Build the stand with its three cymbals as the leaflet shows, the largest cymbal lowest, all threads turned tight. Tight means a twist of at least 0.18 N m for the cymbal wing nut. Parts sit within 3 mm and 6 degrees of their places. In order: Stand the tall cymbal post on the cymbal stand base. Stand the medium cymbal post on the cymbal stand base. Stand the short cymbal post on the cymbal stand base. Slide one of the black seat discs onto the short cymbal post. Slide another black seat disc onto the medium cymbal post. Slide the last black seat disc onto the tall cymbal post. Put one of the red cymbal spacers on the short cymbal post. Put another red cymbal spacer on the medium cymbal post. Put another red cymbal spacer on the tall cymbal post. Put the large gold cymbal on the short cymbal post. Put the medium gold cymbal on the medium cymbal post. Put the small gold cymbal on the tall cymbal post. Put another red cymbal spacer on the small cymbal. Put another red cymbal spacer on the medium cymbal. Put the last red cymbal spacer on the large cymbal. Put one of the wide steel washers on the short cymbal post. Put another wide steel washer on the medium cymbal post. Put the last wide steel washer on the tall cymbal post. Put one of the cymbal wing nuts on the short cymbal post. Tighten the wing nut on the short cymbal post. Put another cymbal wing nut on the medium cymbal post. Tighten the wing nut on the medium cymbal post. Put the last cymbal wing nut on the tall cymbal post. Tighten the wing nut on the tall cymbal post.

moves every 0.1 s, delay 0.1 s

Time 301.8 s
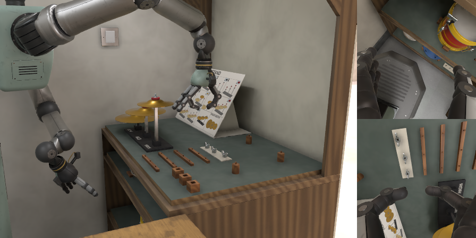C514 R523572562500600499408499462027t500477629i523602629m500521631r477603629e476476509 L400652569536583542582494443126t500576645i523426647m500426647r477426647e354584617

R507549520501498499500e511539524
R504545519501499499500e508537522
R501537517e505531520
R499521510
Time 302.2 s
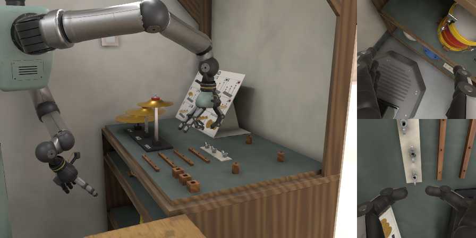C514 R526592570499600500409499459027t500477629i523602629m500521631r477603629e480491519 L400652569536583542582494443126t500576645i523426647m500426647r477426647e354584617

R499506504
R498499501
hold
hold
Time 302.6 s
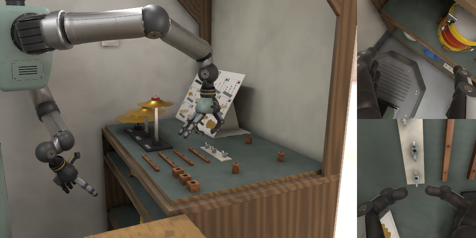C514 R526594571500600500409500459027t500477629i523602629m500521631r477603629e480492519 L400652568536583542582494443126t500576645i523426647m500426647r477426647e354584617

hold
R498510501
R498521502500501500500
R498525502
R499520502
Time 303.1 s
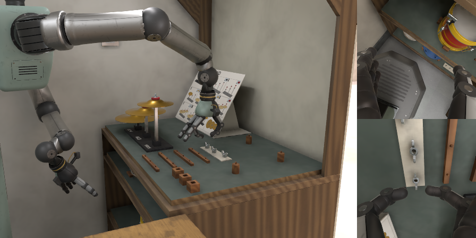C514 R526600571500600500408500460027t500477629i523602629m500521631r477603629e480497521 L400652568536583542582494443126t500576645i523426647m500426647r477426647e354584617

R498517501
R498513500
R498507500
hold
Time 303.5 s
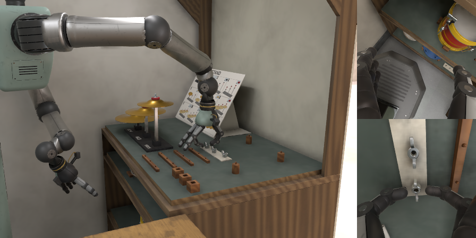C514 R526607571500600500408500460027t500477629i523602629m500521631r477603629e480500523 L400652568536583542582494443126t500576645i523426647m500426647r477426647e354584617

hold
Rt500502500m500498500
Rt500505500m500494500
hold
Rt500504500m500494500
